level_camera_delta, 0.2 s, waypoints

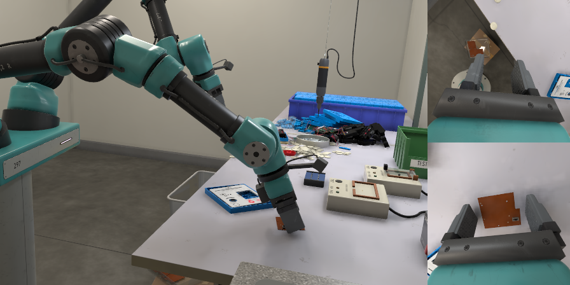R 193 365 876, 45 89 -3, -7 0 -100, 84. L 16 201 1361, 38 90 19, 45 0 -90, 48. Camera 384, 1 23 97, 100 -6 0

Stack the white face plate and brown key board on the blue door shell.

R499502499500501500479 L500500499500501499500
